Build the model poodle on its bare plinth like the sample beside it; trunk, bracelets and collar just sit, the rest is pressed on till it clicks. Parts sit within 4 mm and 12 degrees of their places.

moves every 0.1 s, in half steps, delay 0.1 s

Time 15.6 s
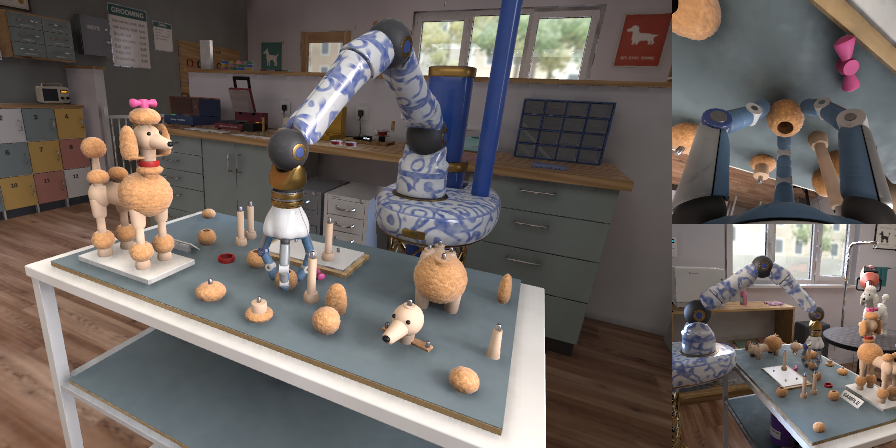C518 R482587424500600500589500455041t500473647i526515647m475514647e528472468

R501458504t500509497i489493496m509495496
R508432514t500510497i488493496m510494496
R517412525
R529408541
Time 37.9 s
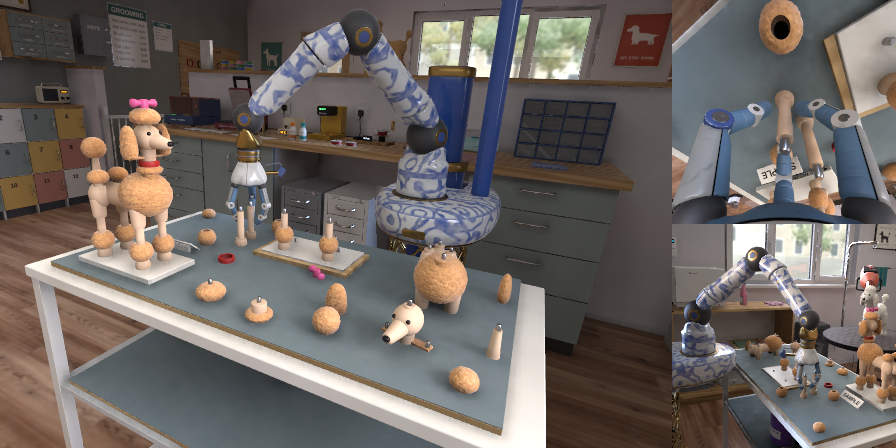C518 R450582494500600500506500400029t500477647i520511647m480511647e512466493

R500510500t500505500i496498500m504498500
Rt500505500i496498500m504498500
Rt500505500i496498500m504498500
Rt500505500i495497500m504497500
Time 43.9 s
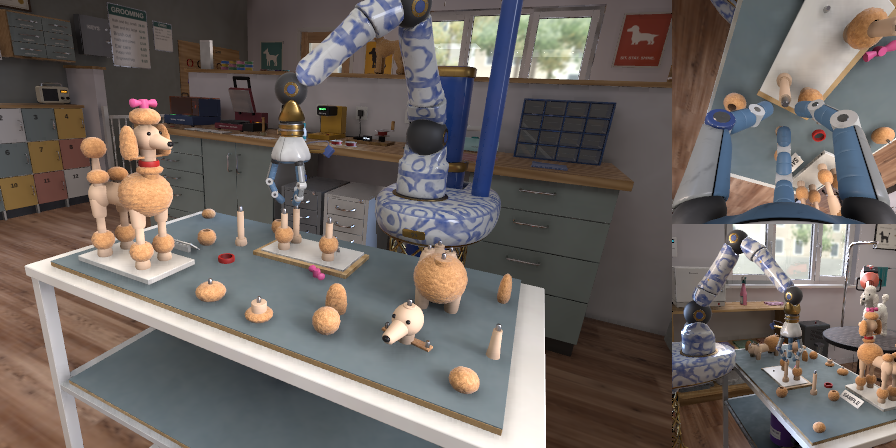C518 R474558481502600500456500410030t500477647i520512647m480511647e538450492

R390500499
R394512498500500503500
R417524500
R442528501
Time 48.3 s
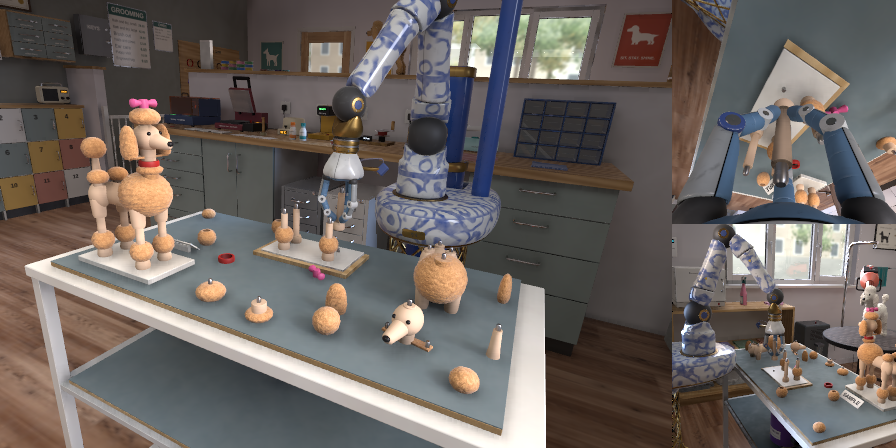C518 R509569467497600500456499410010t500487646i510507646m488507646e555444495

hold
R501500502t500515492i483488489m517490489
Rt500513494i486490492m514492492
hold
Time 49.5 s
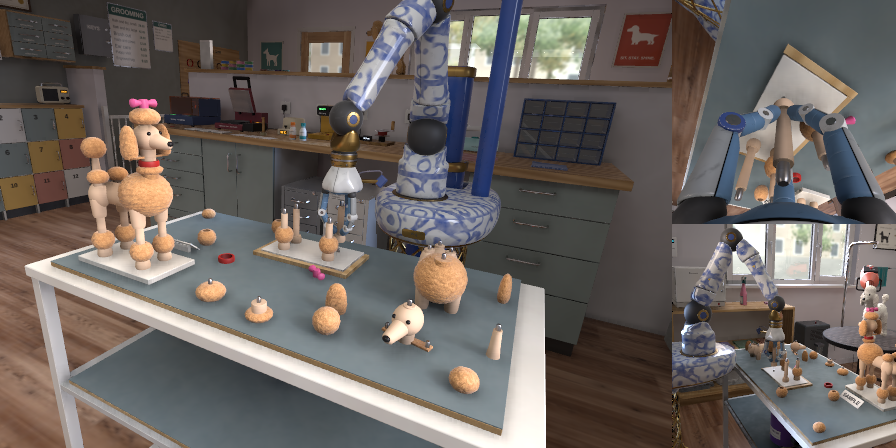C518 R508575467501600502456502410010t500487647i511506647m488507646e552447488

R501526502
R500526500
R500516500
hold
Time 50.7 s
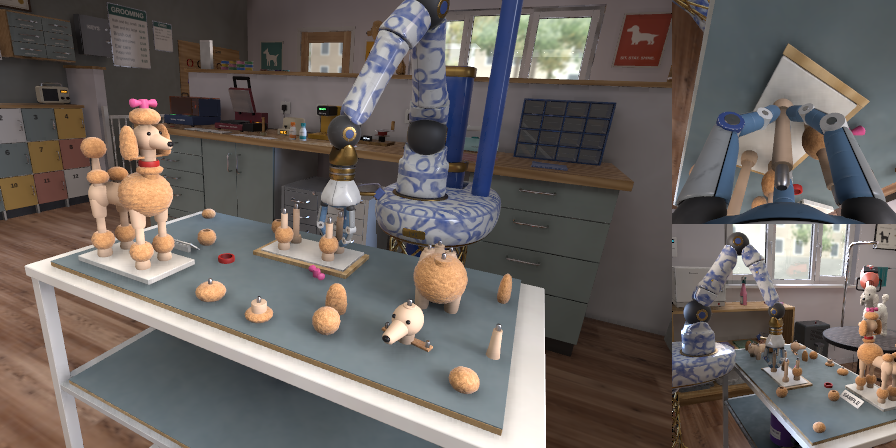C518 R508581467501600501456501410010t500486646i510505645m488506645e548450484

Rt500518491
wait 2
R500514500t500509496i489494495m510494495
R500502500t500499500i499500500m501500500
R500500500i501500500m499500500
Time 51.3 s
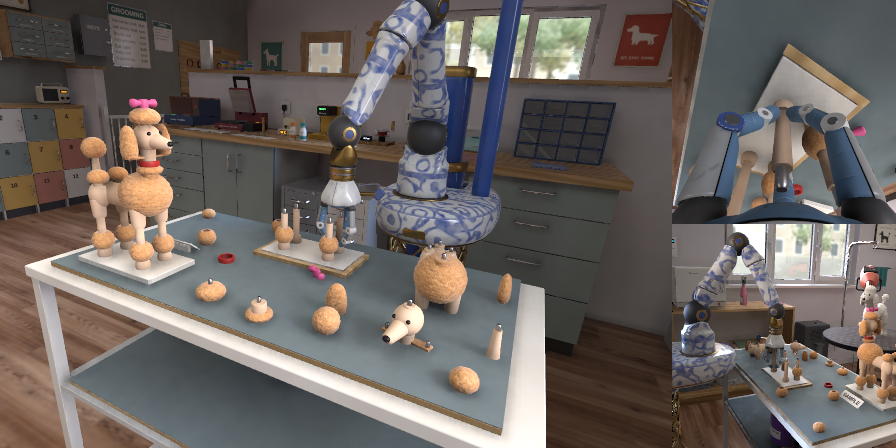C518 R508581467501600501457501410010t500486646i510506645m488506645e549450484

Rt500499500i501500500m499500500
Rt500498499i501501499m499501499
Rt500498500i502501500m498501500
R500500500t500494500i506503500m494503500
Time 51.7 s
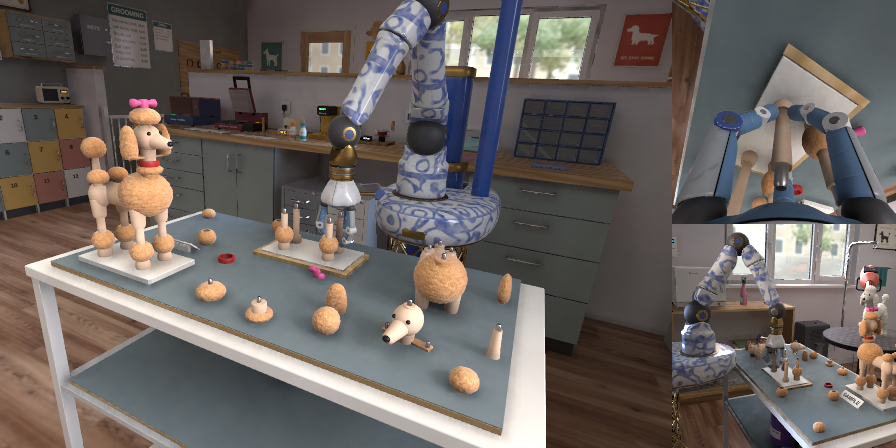C518 R508581467501600501456502410015t500483646i512507645m486507645e549450484

Ri507504501m494504501
Ri505503501m496503501
R500496500t500499500
R500480500m500500501
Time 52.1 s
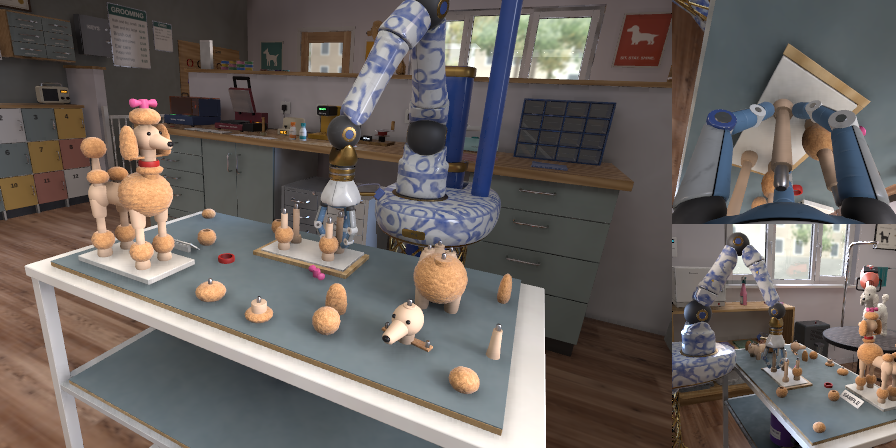C518 R508581467501600501456502410027t500478646i518510646m481511646e549450484

R500458500m500500501
R500428500
R500406503500498500500t500497500i503502500m497502500
R489402512500494500500t500491500i508505500m493505500
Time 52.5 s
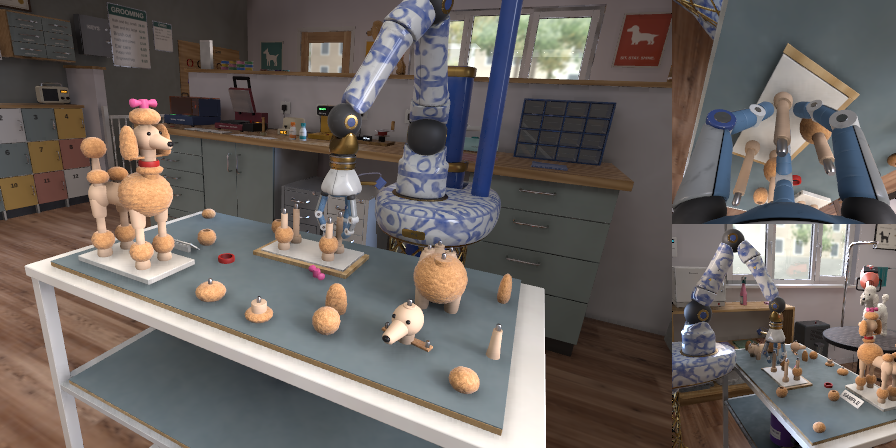C518 R508570467501600501457501410028t500478647i518510646m481511647e555444494

R474410526500488500500t500486500i513508500m488507500
R452436546502482499500t500488500m489506500
R435466565503478500500
R424490573501476502500
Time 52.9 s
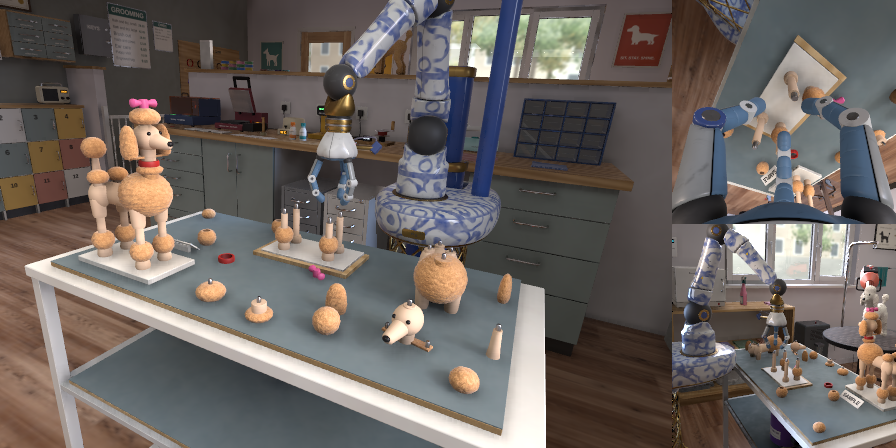C518 R501554474501600501466501406054t500465647i530517646m470517647e556440506

R422506574500476500500
R424518573500478500500
R425528571500478503500e448520468
R429538569500478503500e439526469
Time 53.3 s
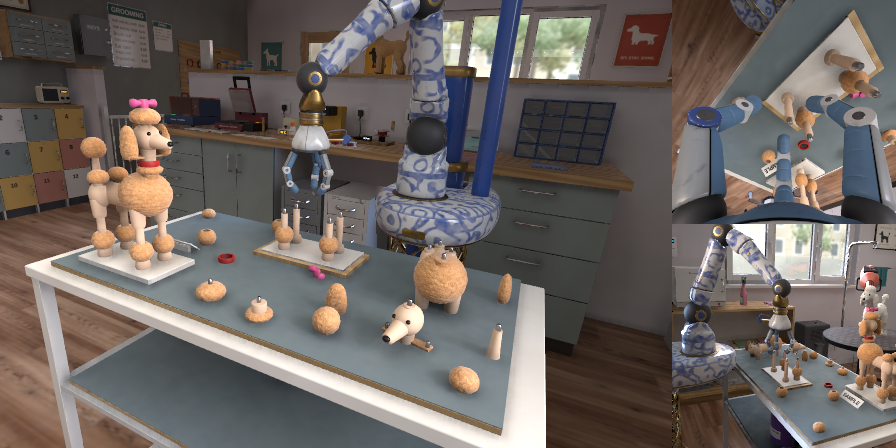C518 R485555489501600500482501402058t500463647i532518646m468518647e546443501

R431548565501476502500
R436562559501476502500
R445570551500478503500
R465568534500482503500
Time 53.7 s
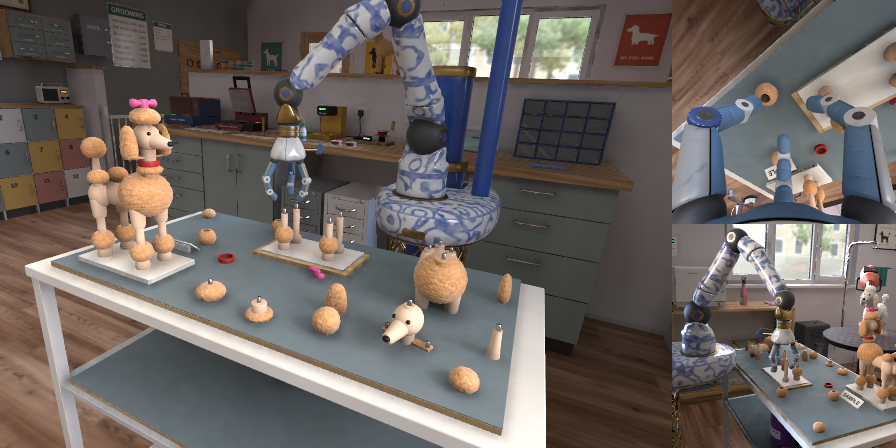C518 R471567502501600500499500400058t500463647i532518646m468518647e530451498

R483558517500486503500
R496534505
hold
R500500500
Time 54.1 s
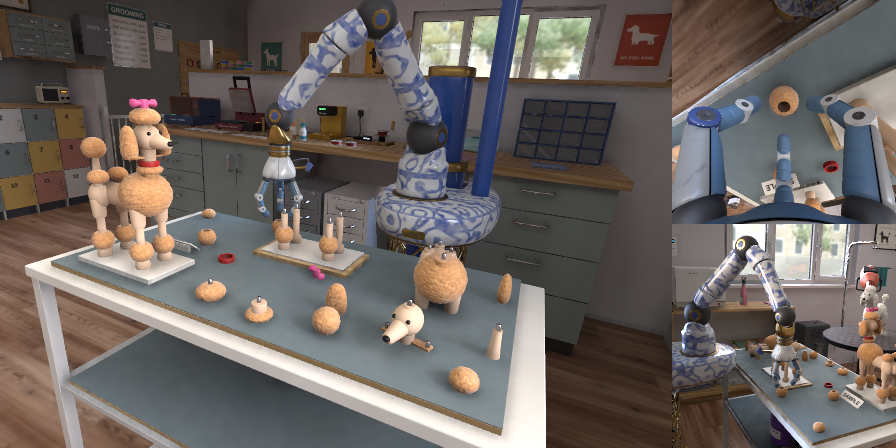C518 R468577506500600500507500400058t500463647i532518646m468518647e523455498

hold
hold
R500514500
R500530500
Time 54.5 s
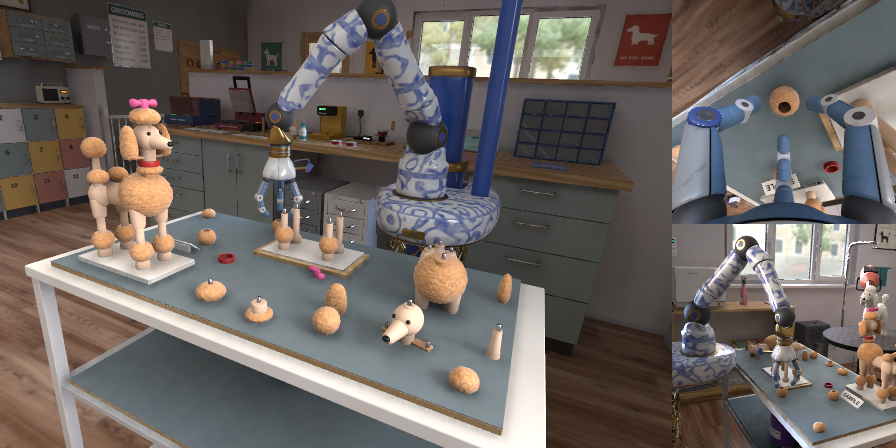C518 R468578506500600500507500400058t500463647i532518646m468518647e523455498

R500538500
R501536502t500503500i498499500m502499500
R502528499t500505500i496498500m504498500
R500518500t500505500
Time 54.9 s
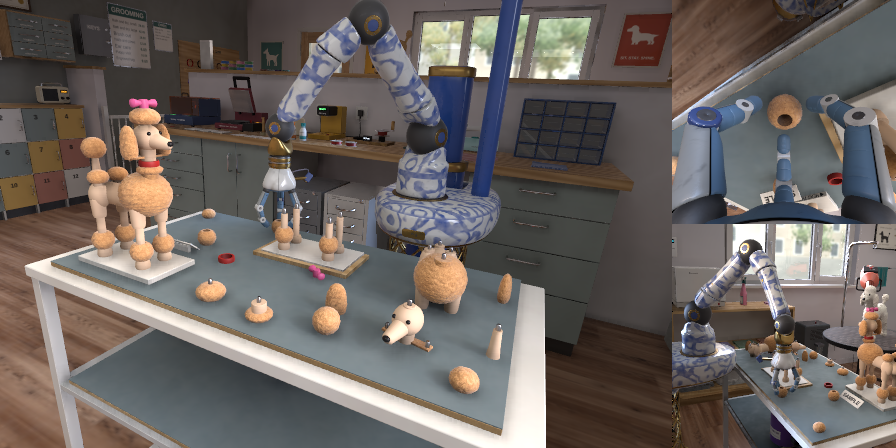C518 R468585506500600500507500400054t500466647i530518646m469518646e518459497

R500508500t500505500i496498500m504498500
Rt500505500i496498500m504498500
Rt500505500i497498500m504498500
Rt500505500i497498500m504498500
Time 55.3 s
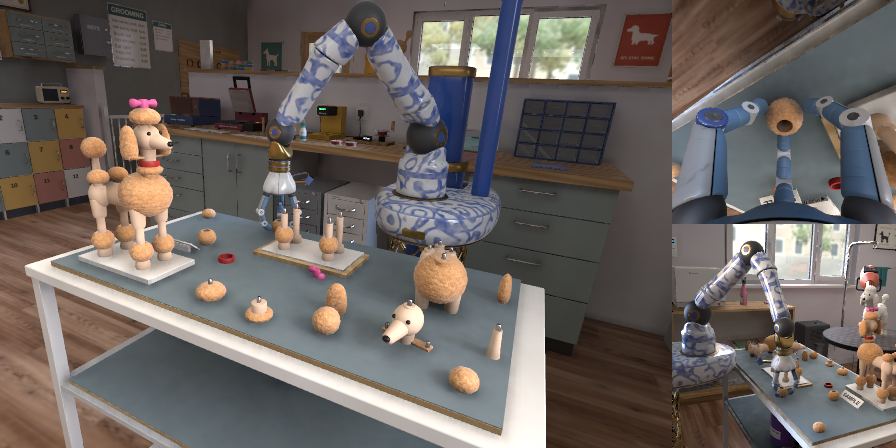C518 R468586506500600500507500400043t500472647i526515646m474515646e518459497

Rt500505500i497498500m504498500
Rt500499500i501500500m504498500
R500498500t500502499i497498499m503498499
R500482500t500506497i493495497m506496497
R502462499t500509497i489494496m508495496
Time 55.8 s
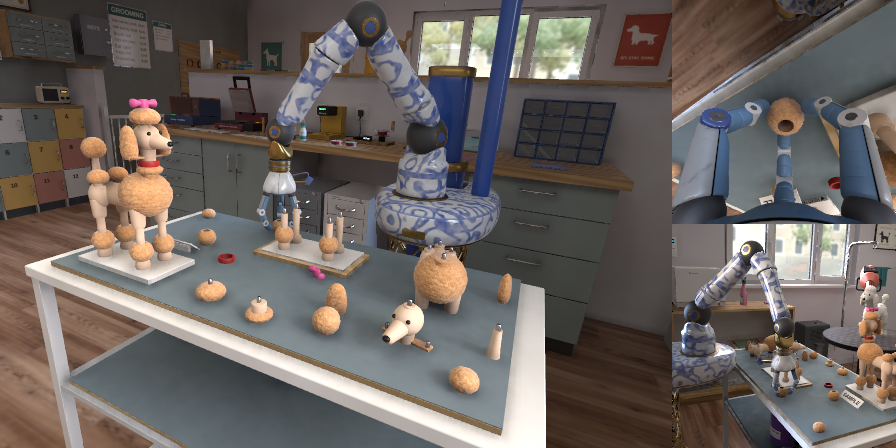C518 R468586506500600500507500400041t500473647i526515646m476514647e519458497

R504438492500512500500t500507498i492496498m506496498
R510420483500524500500t500507498i491495497m507496497
R518414470500530500500t500508498i491494497m508495497e568464492
R523418460500532497500t500509497i490493496m510494496
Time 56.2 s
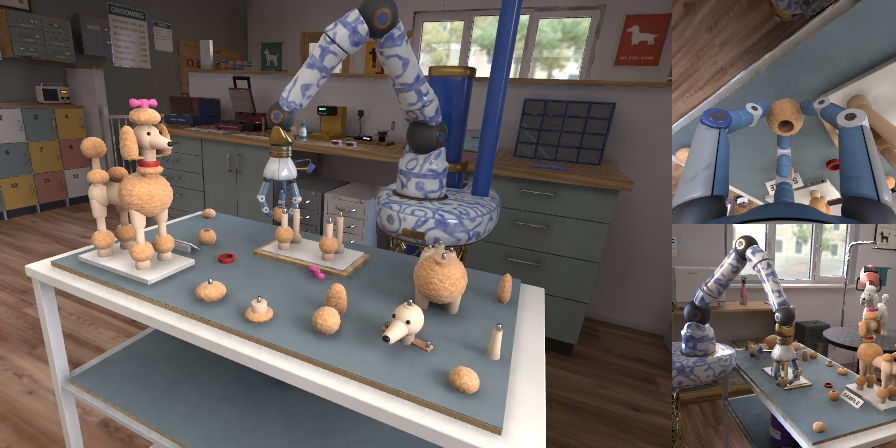C518 R469572504499600500496500400039t500474646i525515646m476514646e530451497

R527426447500532497500
R530434442500532500500
R536442436500532500500
R538452432500530497500
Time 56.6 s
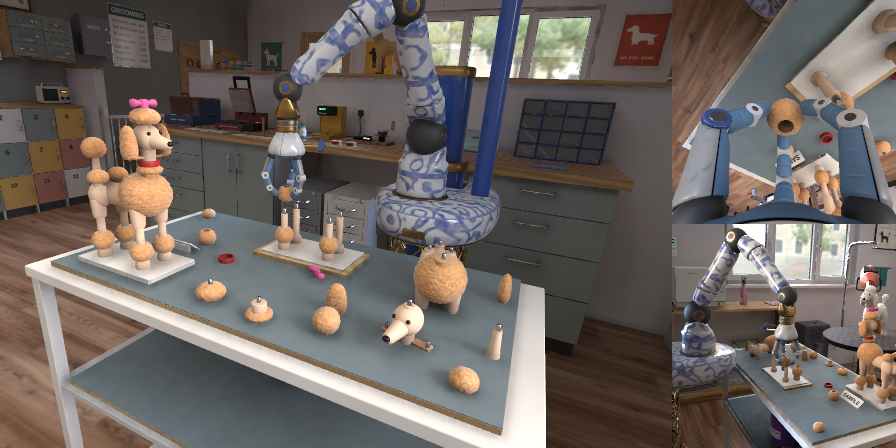C518 R475556492499600500473500404038t500474646i525515646m477514646e543445497

R531474439500524497500
R522494455499518498500
R513504476499512498500
hold
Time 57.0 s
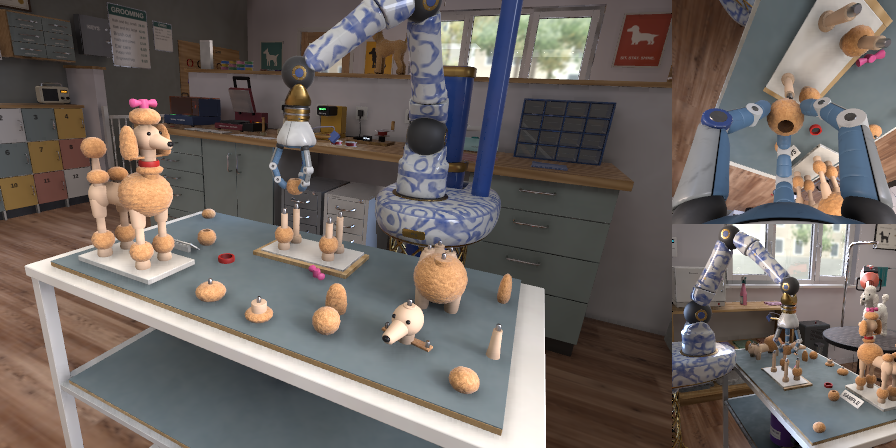C518 R481552481500600500458500409038t500474646i525515646m477514646e548444496

hold
hold
hold
R500514500
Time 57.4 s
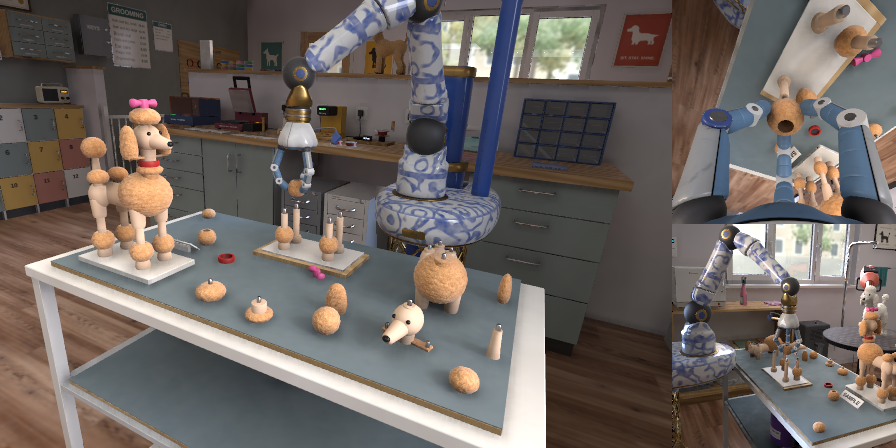C518 R482552481500600500457500410038t500474646i525515646m477514646e548445496

R500528500502500499500
R500526500
R502518499
R500522500
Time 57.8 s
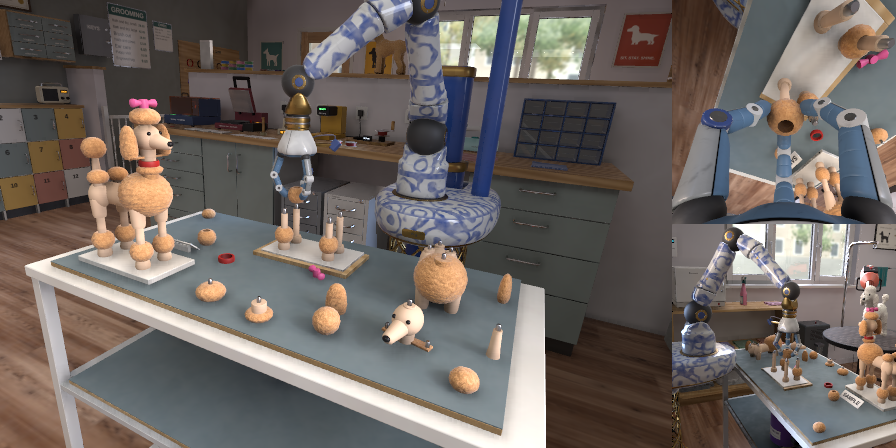C518 R482557481501600501456501410038t500474646i525515646m477514646e546446493

R500534500
R500550500
R500560500e474524469
R500564500e470528467
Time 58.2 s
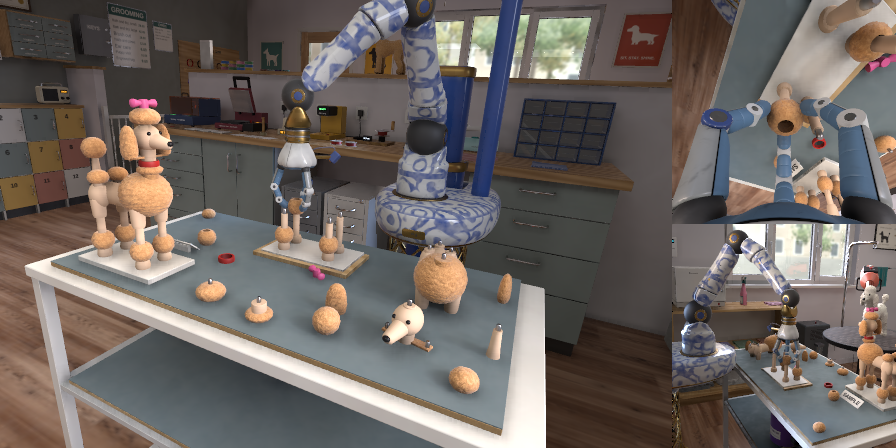C518 R482567481501600501457501410038t500474646i525515646m477514646e541450489

R499562498e469528473
R500550500e473522482
R500536500e480516489
R500518500e489508495
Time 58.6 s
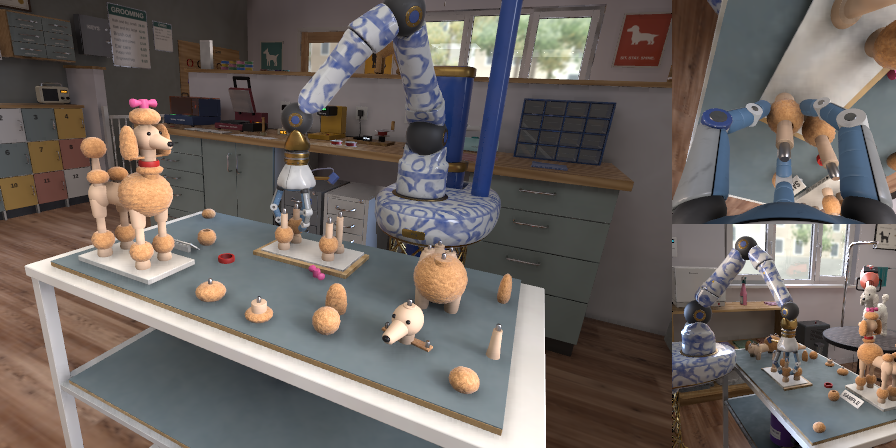C518 R482578481501600501457501410038t500474646i525515646m477513646e536455484

Ri490492496m510495496e497502500
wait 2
R500500500t500504498i495496498m505498498
Rt500501500i499500500m500499500
Rt500499500i501501500m499500500
Rt500498500i501501500m498501500
Rt500498500i502501500m498501500
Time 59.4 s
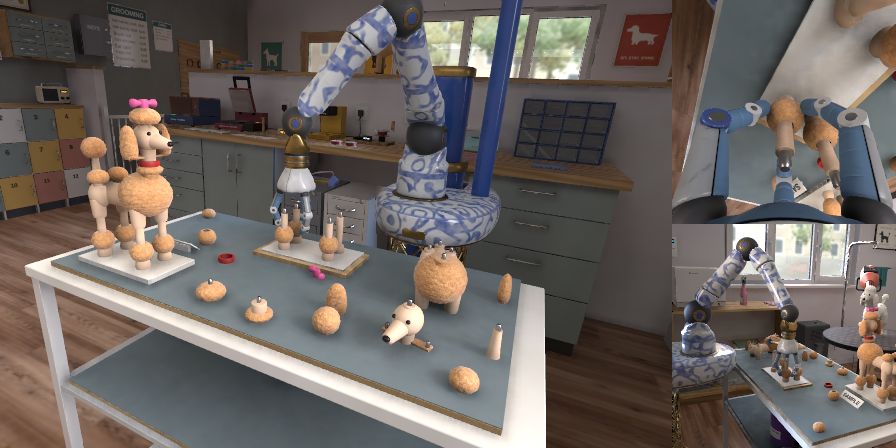C518 R482578481501600501457501410043t500472647i527516646m475514646e535455484

R500498500t500497500i502501500m498502500
R500498500t500494500i505503500m495503500
Ri503502500m496502500
Ri502501500
R500496500
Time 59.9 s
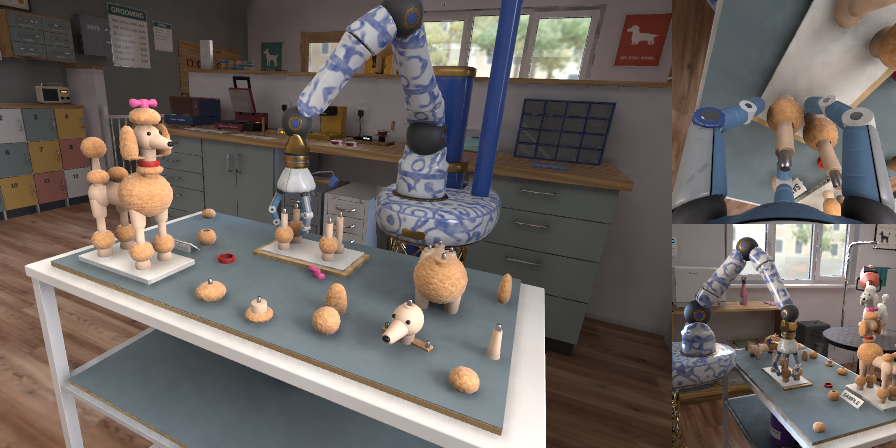C518 R481578481501600501457501410052t500466647i530518646m471517646e536455484

R500480500
R500458500t500497500i502501500m497502500
R498428501
R491408501
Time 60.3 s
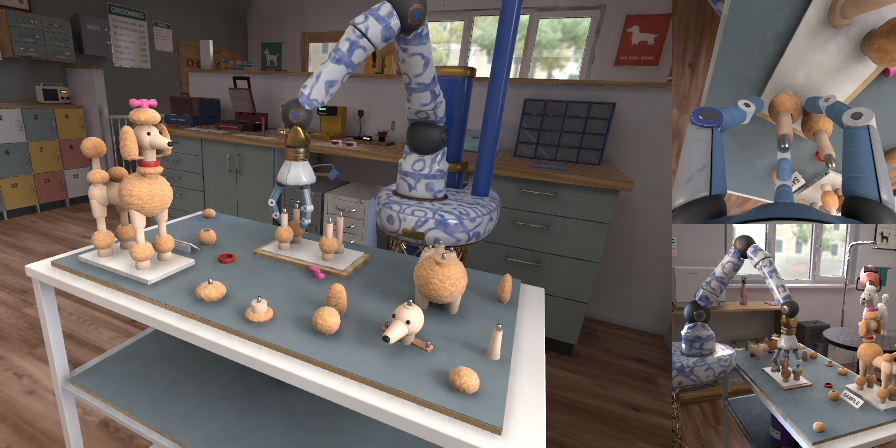C518 R481570481501600501457501410056t500464647i531518646m469518646e540451488

R456424499500506500500
R417454497500510500500e467522481
R394482496500512500500e440542464
R390494496500512500500
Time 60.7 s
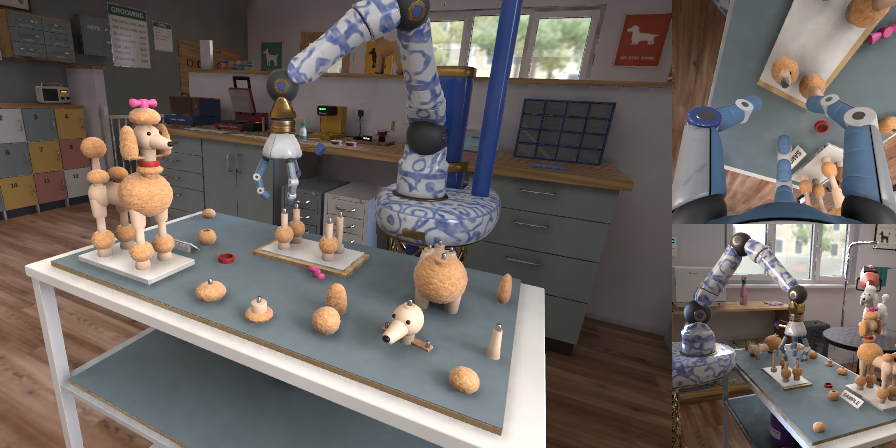C518 R467558480501600501451501413058t500463647i532519646m468519646e536453486

R391504498500514500500
R390512496500514503500
R392522495500512503500
R397532496500512503500
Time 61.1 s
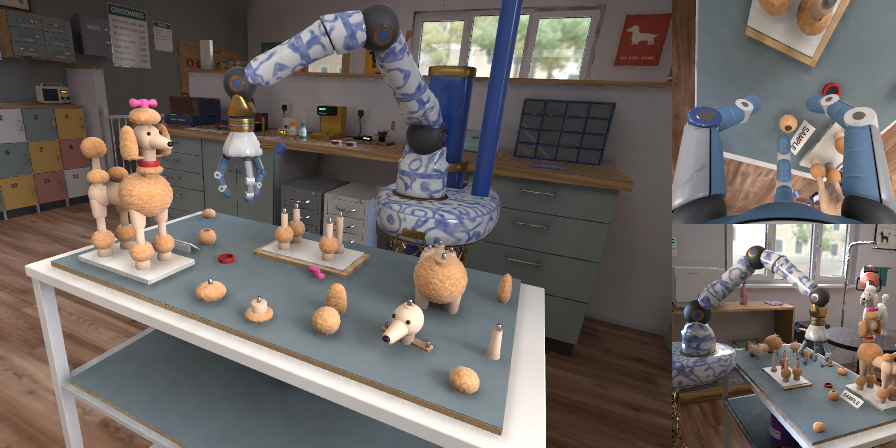C518 R444560479501600501443502418058t500463647i532519646m468519646e519467482

R401548498498512504500
R414562496498512504500
R443564498497510502500
R469558497498508501500
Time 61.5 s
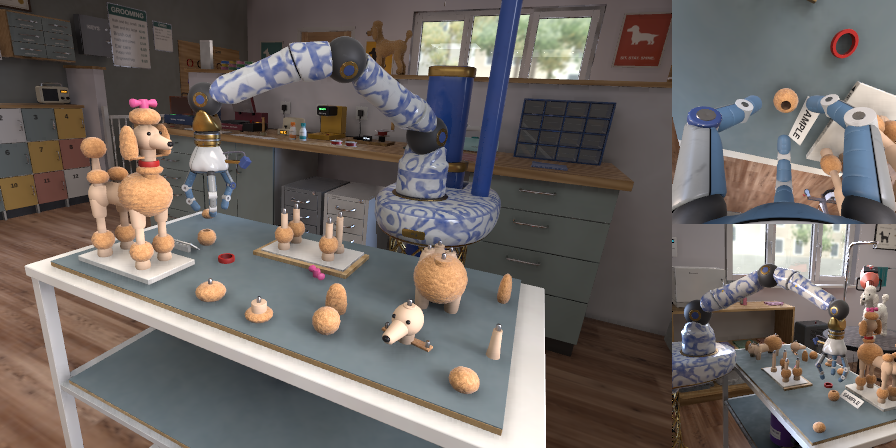C518 R427572479501600500437501423058t500463647i532519646m468519646e504483484

R487534499500506503500
R496514501
hold
hold
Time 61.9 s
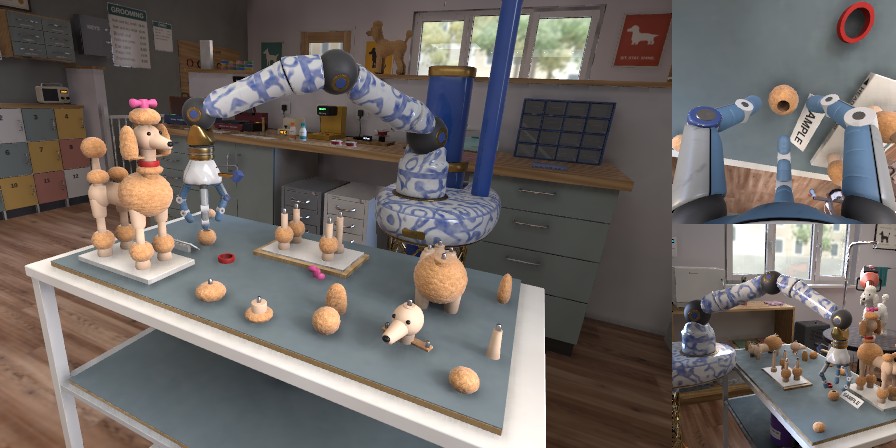C518 R426577479500600500435500424058t500463647i532519646m468519646e502486484

hold
R503514500
R504530499
R504540499e496520491
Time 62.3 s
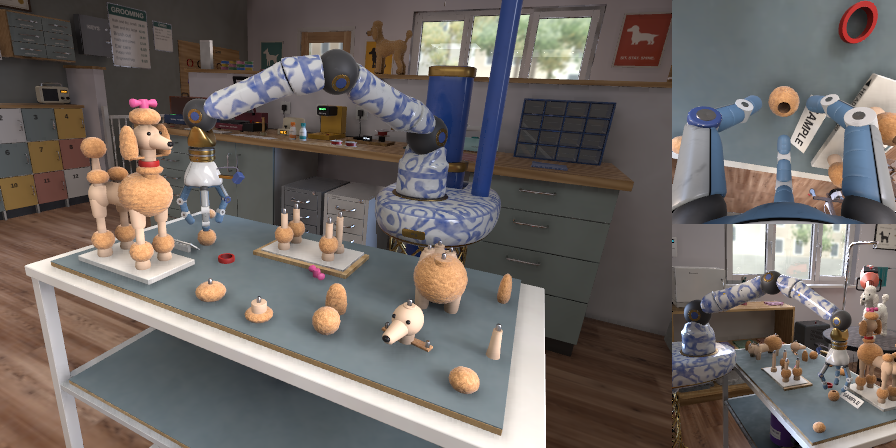C518 R426580479500600500435500424058t500463647i532519646m468519646e502487483

R502538499t500503500i498499500m502499500e494522492
R500530500t500505500i496498500m504498500e495516496
R500520500t500505500e496510498
R500510500t500505500i496498500m503498500
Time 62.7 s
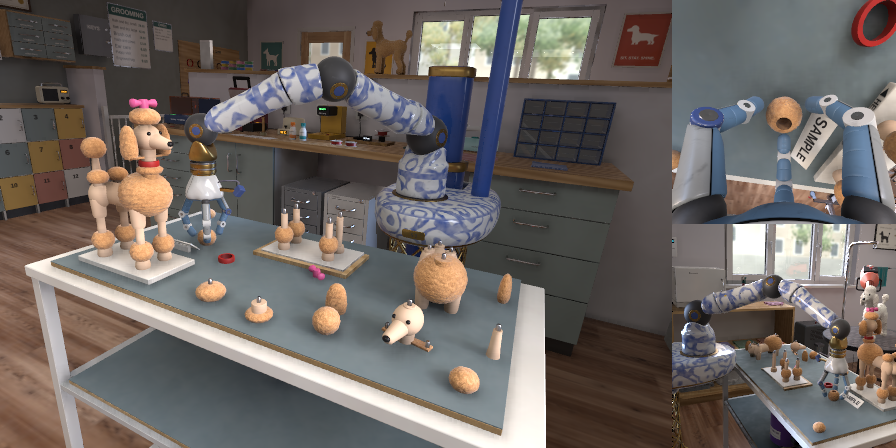C518 R426586479500600500435500424051t500467647i529517646m470517646e501491482

Rt500505500i496497500m503498500
Rt500505500m503498500
Rt500505500i496497500m503498500
Rt500505500i496498500m503498500
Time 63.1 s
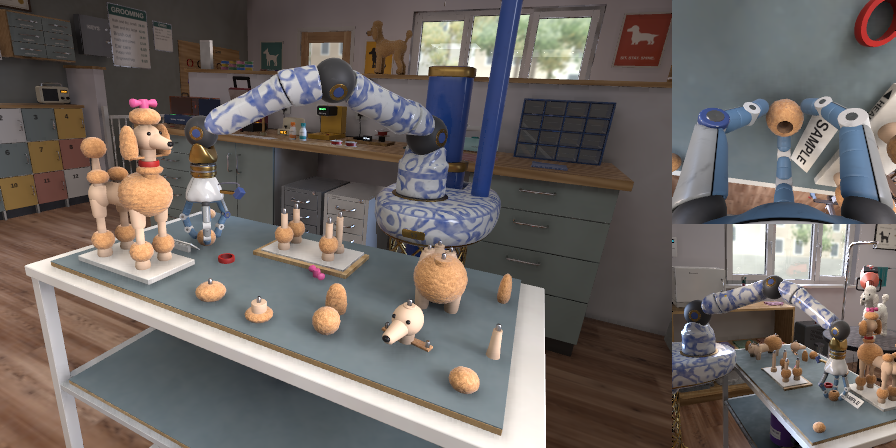C518 R426587479500600500435500424042t500473647i525515646m474515646e501491482

Rt500502500i496498500m503498500
R500496500t500502499i498499499m501499500
R500480500t500505498i494496498m506497498
R503458500500498500500t500509497i490494496m510495497
R516432499500496500500t500509497i489493496m511494496
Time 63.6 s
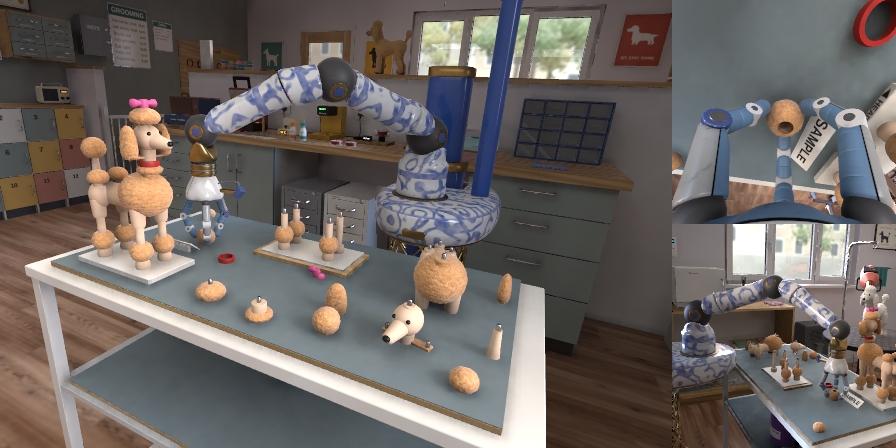C518 R426584479500600500435500424040t500474647i524514647m474515646e502489482

R535416495500494500500
R556416493500492500500t500507497i490494496m509495497
R574428490499492498500t500508497m510494496
R587442488500492497500e576426491
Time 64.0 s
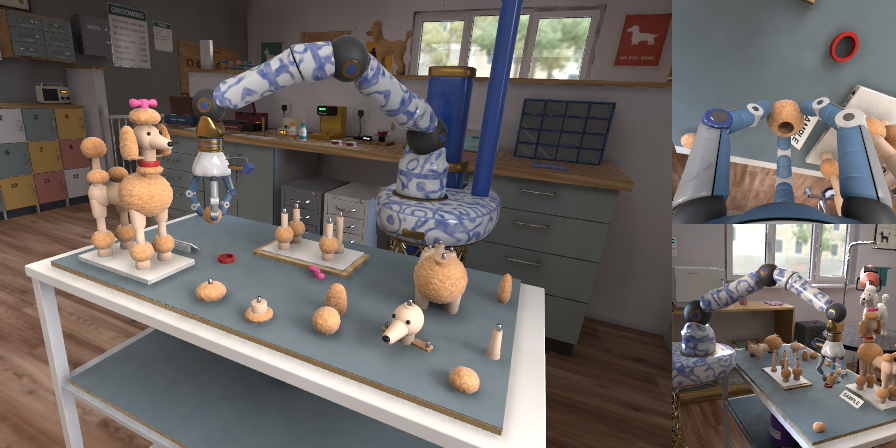C518 R435568478499600500439499421038t500475646i524514646m475515646e513473482

R595450485502490499500
R599458485502490499500i489494495
R600464486500492497500
R603472487500492497500
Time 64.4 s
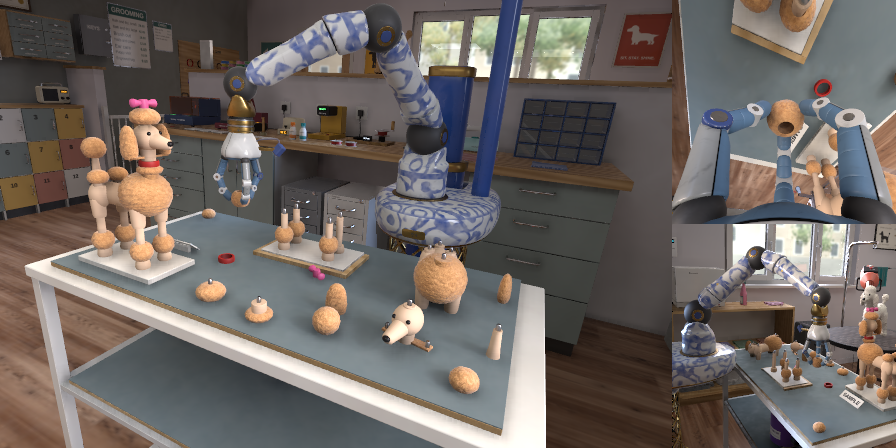C518 R454558475499600499444499417038t500475646i524514646m475514646e530458483

R605476486500492497500
R605478486500492497500e578454528
R605482486502492499500
R606486484502492499500
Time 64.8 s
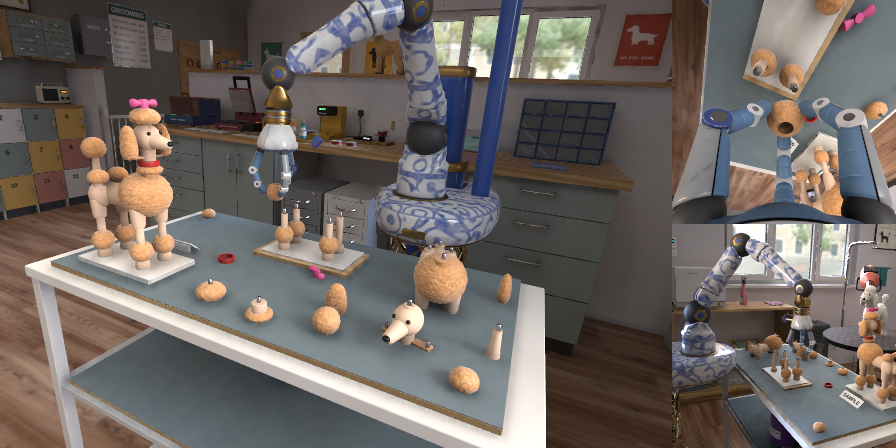C518 R476552472499600499449499414038t500475646i524514646m475514646e547447490

R606490484500492497500
R605494486500492497500
R602500485500492497500
R584508488502492499500
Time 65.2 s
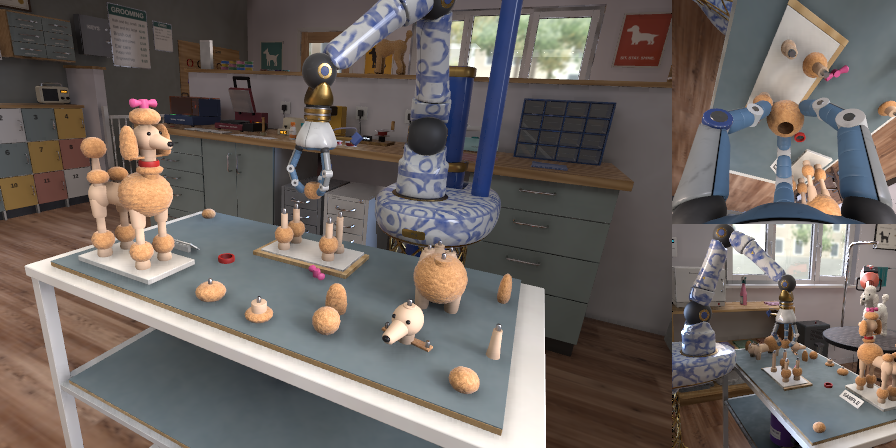C518 R498550469499600499454499411038t500475646i524514646m475514646e558441503

R559512490502494499500t500506498i492495497m509496497
R531510495t500505498i493495497m507496497
Ri493496498m507497498
hold
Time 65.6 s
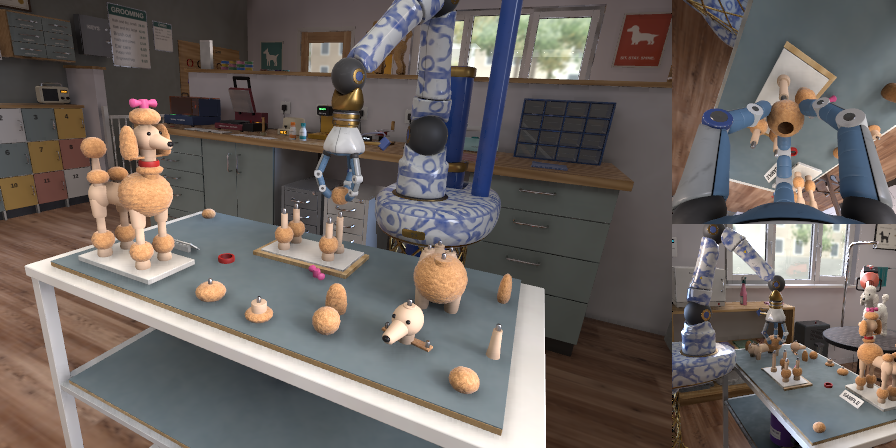C518 R509552467499600500457500410039t500475646i524514646m475515646e560440507

hold
hold
R501516502500500497500
R502532503
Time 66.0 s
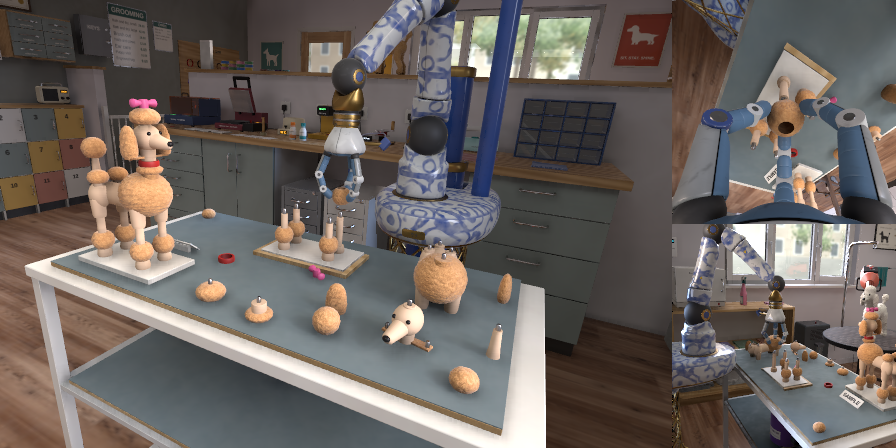C518 R509553467500600500457500410039t500475646i524514646m475515646e560440505

R501542502
R500544500
R500552500i492495497m507495497
R500558500t500506498i490495497m508494497
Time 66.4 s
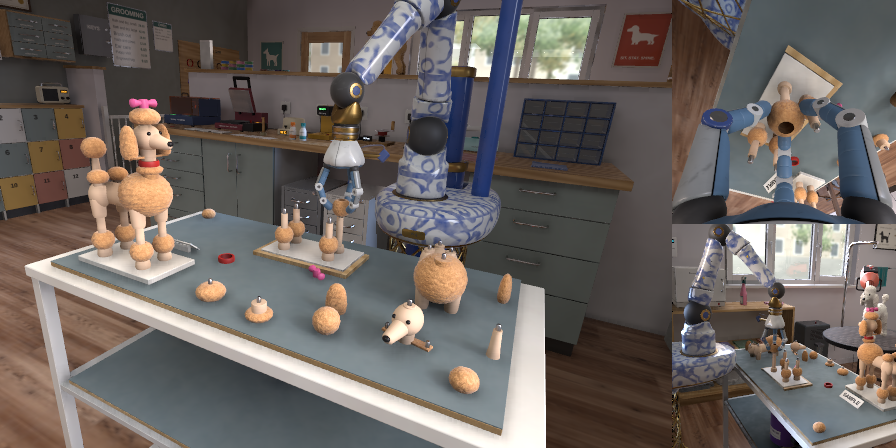C518 R509562467501600500457501410039t500475646i524514646m475515646e558443496

R500564500t500507497i489494496m510494496
R500562500t500508497
R500550500
R501534502
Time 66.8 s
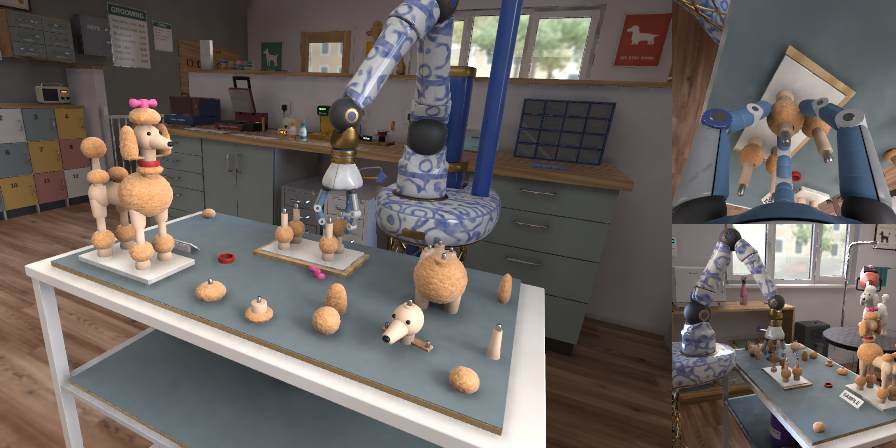C518 R509575468501600501457501410038t500475646i524514646m475514646e553448487

R501518502t500506498i491495497m509496497
Rt500505498i493496497m507496497
hold
Rt500506498i492495497m508496497
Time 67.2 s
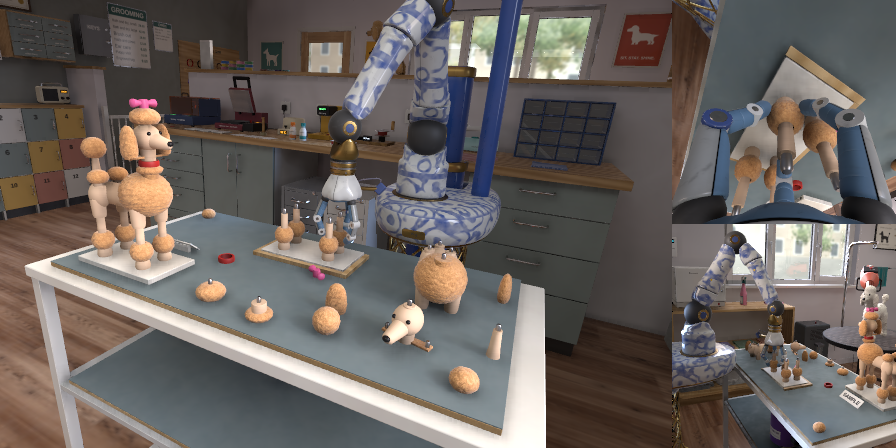C518 R509578468501600500457500410039t500475646i524514646m475515646e552449485

Rt500504499i495497498m505497499
Rt500501500i498499500m502499500
R500498500t500499500i501500500m499500500
Rt500499500i501501500m499501500
Rt500498500i502501500m498501500
Rt500498500i502501500m498501500
Rt500493500i504502500m496503500
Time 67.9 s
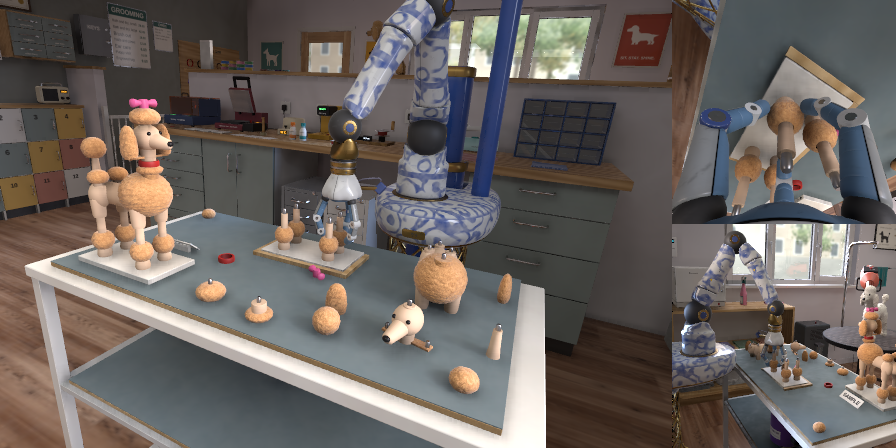C518 R509578468501600500457501410044t500472647i526515647m473516646e552448486

hold
Rm498501500
Rt500498500
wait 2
R501480502e517492507
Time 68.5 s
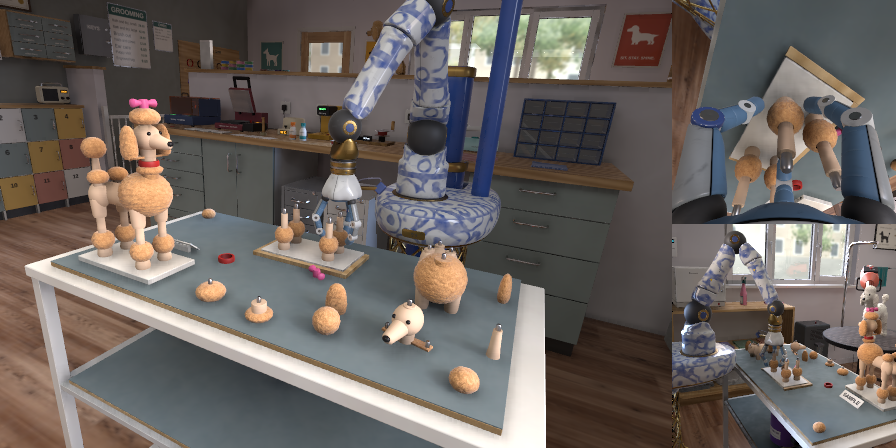C518 R509578468501600500457501410053t500466647i529517647m470518646e552448486

R501458502t500497500i503502500m498501500
R502430499t500491500i508504500m493504500
R502414496500502500500t500486500i512507500m489507500
R518424480501512502500t500483500i515509500m485509500
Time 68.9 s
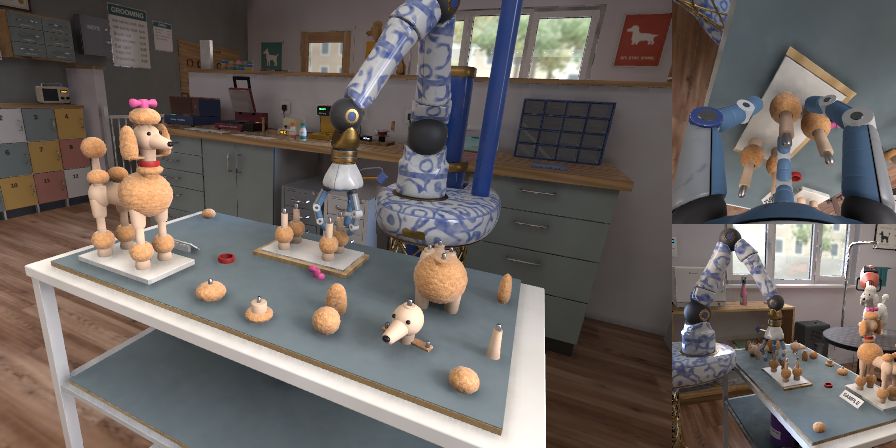C518 R509567468501600500457500410062t500461647i534519647m466519646e558443495

R535446459503522500500t500482500i516510500m484509500
R545466442502526499500t500482500i517510500m483509500
R550478438502526499500t500487500m488507500
R551486437500526500500
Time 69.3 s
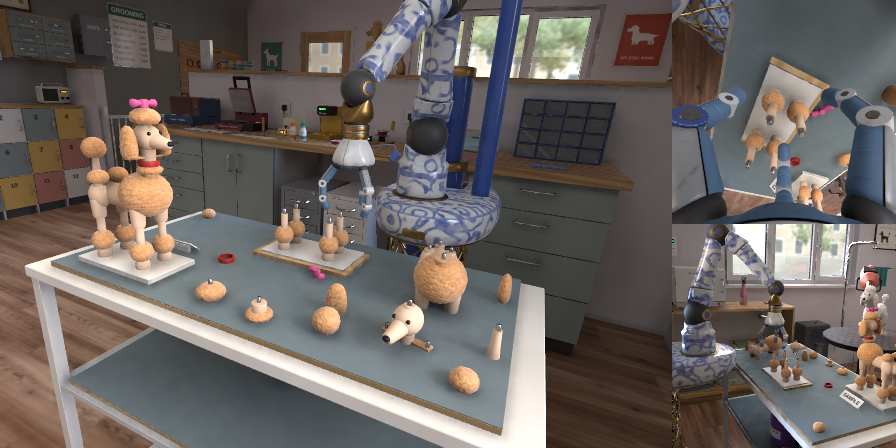C518 R516557459500600501444501417105t500439647i552530647m448530647e564441499

R553490436500526500500m497502500
R553490436499526498500
R551492437499526498500e531510474
R551494437499526498500
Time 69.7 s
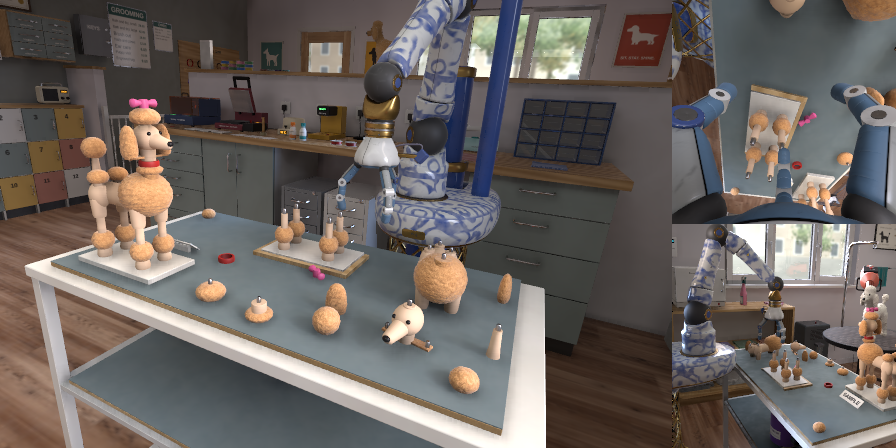C518 R528554445500600501429501430115t500434647i556533647m443533647e570443494

R553496436500526500500
R553496436498526501500
R551498437497526500500
R551500437499526498500
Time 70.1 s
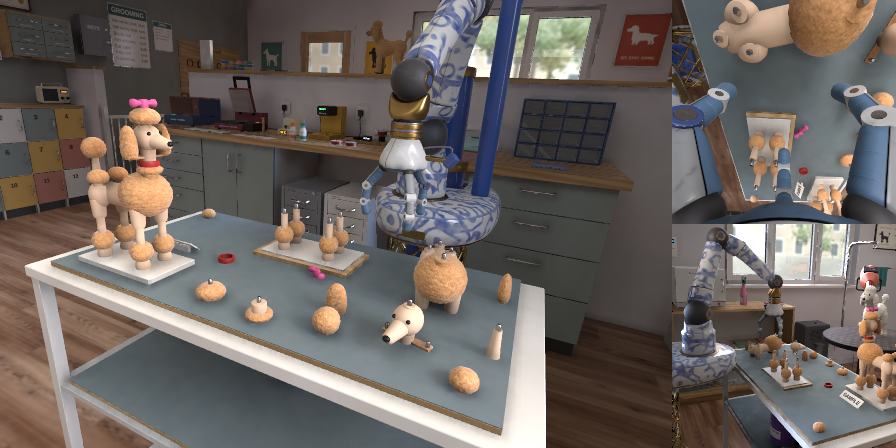C518 R539554431500600500417500445115t500434647i556533647m443533647e576446488

R552502435499526498500
R553506436500526500500
R551510440500526500500e537532462
R539514451497520500500e532528468
